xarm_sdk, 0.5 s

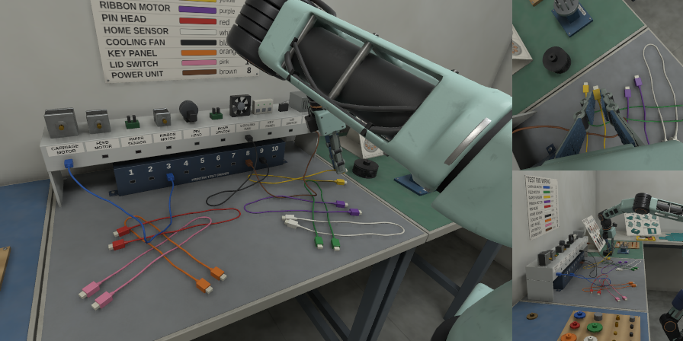R 496 -402 886, -21 -34 -92, -84 54 -1, 15. Base. Camera 86 258 1263, 66 -58 -49, -63 -77 6
arm.set_servo_cartesian([496.0, -402.0, 886.2, -179.4, -23.4, -123.0])
arm.set_gripper_position(90)
base.move(0.0, 0.0, 0.0)

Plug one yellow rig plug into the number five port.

arm.set_servo_cartesian([538.9, -323.0, 954.5, -180.1, -24.0, -90.0])
arm.set_gripper_position(0)
base.move(-0.1, 0.0, 0.0)
